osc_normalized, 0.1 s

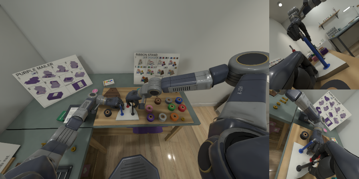R 433 -46 138, 0 -1 -100, 52 85 -1, 7, tips 15 31 124, 16 63 126, 7 43 71, -10 40 63, -22 40 56. L 485 26 27, -17 -63 -76, 20 73 -65, 0, tips 21 -44 80, 17 -51 125, 6 -44 75, -10 -40 66, -23 -38 59. Base. Camera 110 -11 644, 67 -10 -73, -15 -99 0

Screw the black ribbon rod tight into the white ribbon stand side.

[0.000, 0.000, 0.000, 0.005, 0.001, 0.164, 0.84, 0.000, 0.000, 0.000, 0.000, 0.000, 0.000, 0.000, -0.002, 0.010, 0.000, -0.002, 0.007, 0.000, 0.000, 0.000, 0.000, 0.000, 0.000, 0.000, 0.000, 0.000, 1.00, 0.000, 0.000, 0.000, 0.000, 0.000, 0.000, 0.000, 0.000, 0.000, 0.000, 0.000, 0.000, 0.000, 0.000, 0.000, 0.000, 0.000, 0.000]
